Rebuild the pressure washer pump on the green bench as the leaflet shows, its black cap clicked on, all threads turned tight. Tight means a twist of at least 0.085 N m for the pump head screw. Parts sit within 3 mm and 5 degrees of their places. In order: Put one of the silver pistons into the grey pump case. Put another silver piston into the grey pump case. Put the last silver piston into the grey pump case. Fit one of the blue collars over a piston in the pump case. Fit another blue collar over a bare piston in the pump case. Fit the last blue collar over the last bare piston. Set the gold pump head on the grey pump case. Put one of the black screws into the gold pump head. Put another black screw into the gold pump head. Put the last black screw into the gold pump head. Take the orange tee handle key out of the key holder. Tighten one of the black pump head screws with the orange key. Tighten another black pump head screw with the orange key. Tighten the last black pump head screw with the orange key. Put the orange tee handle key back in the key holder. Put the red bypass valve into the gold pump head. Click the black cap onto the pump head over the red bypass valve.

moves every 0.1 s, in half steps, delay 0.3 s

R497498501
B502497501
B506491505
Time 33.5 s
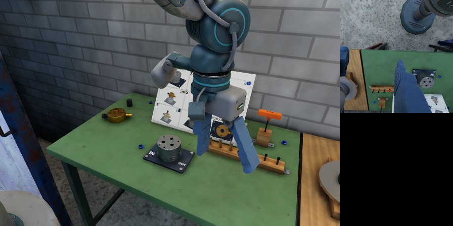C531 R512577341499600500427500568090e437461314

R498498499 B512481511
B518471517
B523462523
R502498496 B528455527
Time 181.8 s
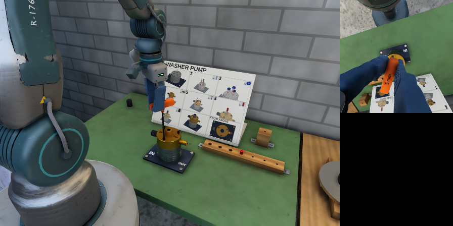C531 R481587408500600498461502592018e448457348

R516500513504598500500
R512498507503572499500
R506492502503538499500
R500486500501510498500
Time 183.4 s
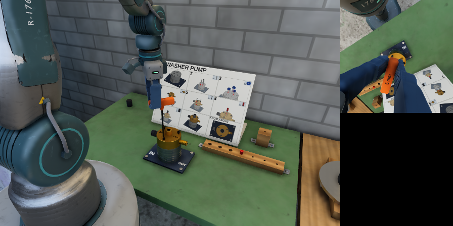C531 R480585408500600500465500594018e446457345

R512498481498414499500
R510498487498436499500
R507498494500464500500
R502498496
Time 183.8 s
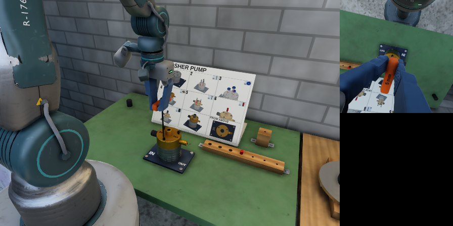C531 R482585403500600501412500548018e446456343

R499498497500496500500
hold
hold
R500500500
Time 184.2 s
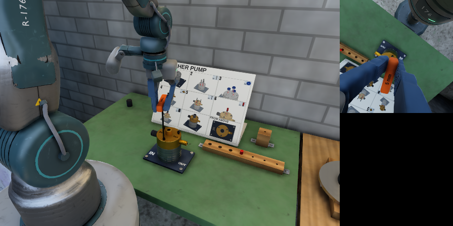C531 R484585402500600500402500519018e446456342

R500502500
R500504500
R499506497
R499506497
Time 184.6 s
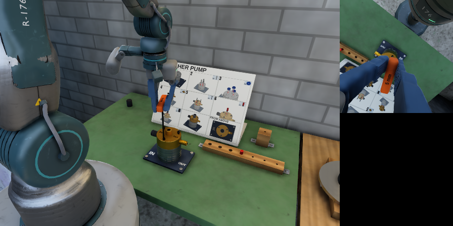C531 R484585402500600500402500518018e446456343

R498504499501506498500
R495502502500522500500
R491500507500538500500
R487498510500558500500
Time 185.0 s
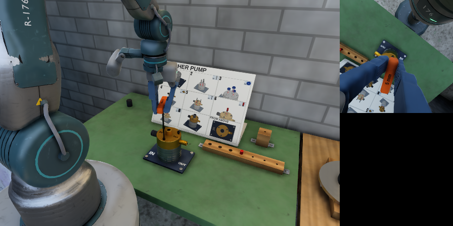C531 R484587402500600500402500519018e447456344

R486498514502574501500
R489498517502584501500
R490498518504586502500
R494498519504584502500
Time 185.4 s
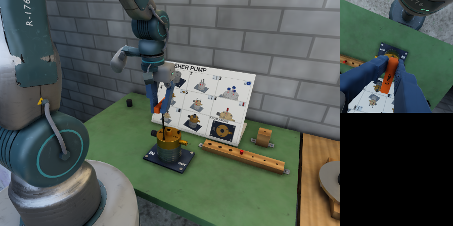C531 R482587403500600499412501548018e447457345

R496498520504584500500
R500498520504584500500
R502498520504586500500
R508498518504586500500
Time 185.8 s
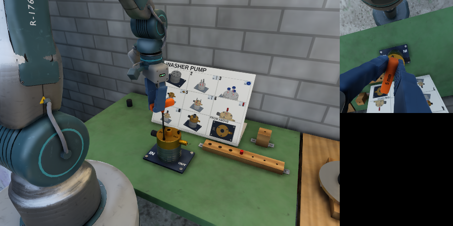C531 R481587407500600499454501589018e447457347

R510498517503584499500
R508498512503570497500
R506498507503552497500
R503498503503530497500
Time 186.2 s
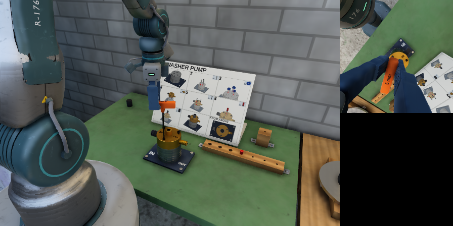C531 R482587411499600499511501599018e449458350

hold
R500498500501506498500
hold
hold
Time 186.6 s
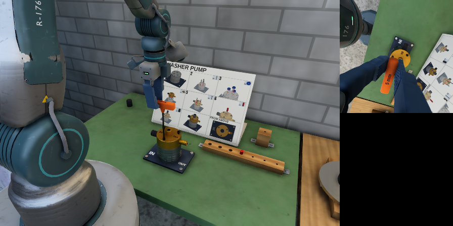C531 R483587412499600500540501592018e449458351

R499498497503494499500
R497496497503486499500
R497486497501486498500
R496478498501488498500
R493474495503476499500
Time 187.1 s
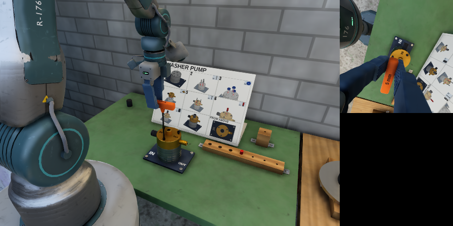C531 R483587412499600500539501592018e449458351

R487480490501454498500
R483486489500424500500
R483492489498402499500
R487496490498392499500
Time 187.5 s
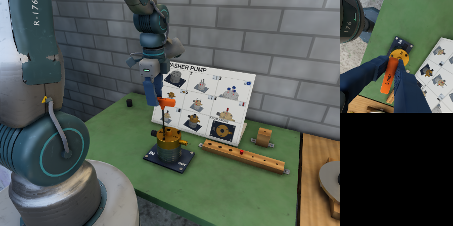C531 R482584412500600500528500596018e448457348

R490496494500390500500
R497496497499390502500
R504496500499390502500
R512498503500390500500
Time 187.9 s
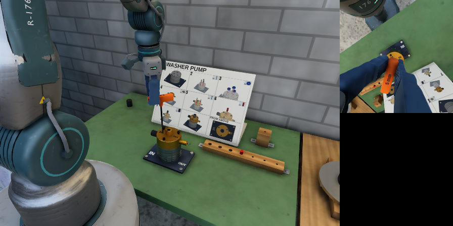C531 R480583410501600500467500594018e446456345

R517498505500390500500
R523498507499388497500
R528498512499388497500
R532498518499388497500
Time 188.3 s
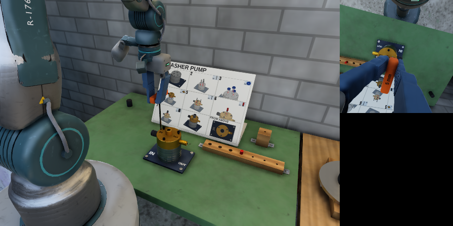C531 R480582411499600500411499545018e446457346

R533498520498390499500
R532498522498390499500
R530498521500388500500
R526500520501388498500
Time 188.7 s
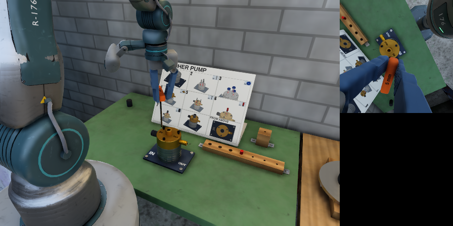C531 R485582413500600500405500469018e449458349

R520500519501392498500
R513502516501412498500
R508502512501434498500
R502500505501464498500
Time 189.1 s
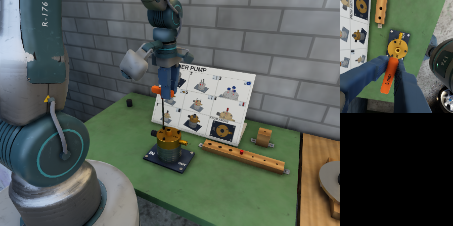C531 R492583418499600500454499411018e453459354

R499498502500484500500
R498498499500496500500
hold
hold
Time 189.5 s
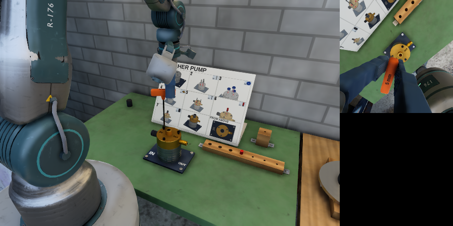C531 R494584421500600500501500400018e454460356

hold
R496500498
R496504500
R496506498
R498506499
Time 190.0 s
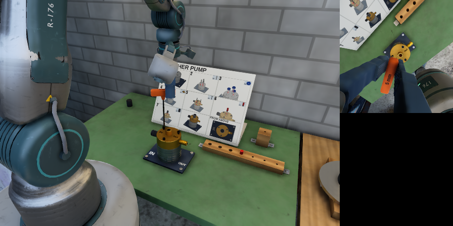C531 R494584421500600500503500400018e454460357

R499506497
R497504497500506500500
R497502492500520500500
R492500488500540500500
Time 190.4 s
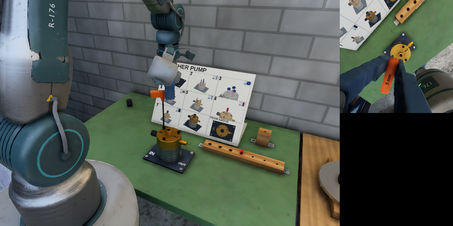C531 R494585421500600500503500400018e455461357

R486498481502572501500
R479498478500602500500
R474498480499616502500
R471498486500618506500
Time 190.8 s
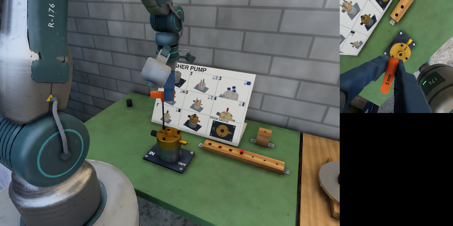C531 R493586420500600500483500401018e455460357

R471498492500618506500
R470498498501620507500
R469498507500620504500
R469498511502620505500
